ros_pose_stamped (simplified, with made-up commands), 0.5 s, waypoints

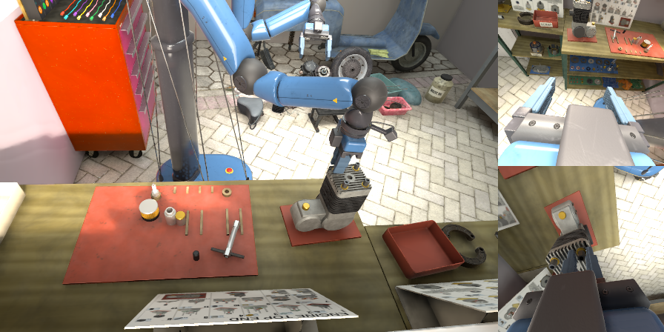R 635 -318 238, 0 0 -100, -42 91 0, 21. L 408 189 277, 33 -77 -54, -92 -39 0, 94. Base. Camera 612 -946 803, -24 65 -72, 90 43 8
right_pose: {position: {x: 0.6348, y: -0.3183, z: 0.2377}, orientation: {x: 0.213, y: -0.977, z: -0.001, w: 0.001}}
right_gripper: {position: 0.0207}
left_pose: {position: {x: 0.4077, y: 0.1895, z: 0.2774}, orientation: {x: 0.732, y: -0.485, z: 0.399, w: 0.263}}
left_gripper: {position: 0.0940}
base: {forward: 0.0000, left: 0.0000, turn_left: 0.000}

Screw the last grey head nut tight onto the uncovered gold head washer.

right_pose: {position: {x: 0.6348, y: -0.3176, z: 0.2378}, orientation: {x: 0.677, y: -0.736, z: 0.000, w: 0.001}}
left_pose: {position: {x: 0.4076, y: 0.1894, z: 0.2775}, orientation: {x: 0.732, y: -0.485, z: 0.399, w: 0.263}}
base: {forward: -0.0001, left: 0.0000, turn_left: 0.000}
